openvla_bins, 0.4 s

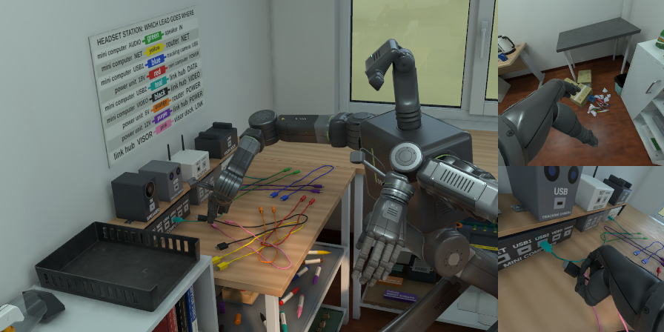R -127 178 1865, -24 88 40, -4 -43 90, 0, tips 17 40 106, 19 54 108, 7 45 63, -10 43 56, -22 42 51. L 225 190 1184, -35 83 43, 19 -39 90, 96, tips 15 12 123, 21 -106 124, 4 -106 125, -13 -107 122, -28 -104 102. Base. Camera 907, -6 -92 -38

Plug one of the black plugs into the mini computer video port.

118 129 148 138 168 160 1 128 128 128 128 128 128 128 128 128 128 128 128 128 128 128 128 128 128 128 128 128 255 128 128 128 128 128 128 128 128 128 128 128 128 128 128 128 128 128 128
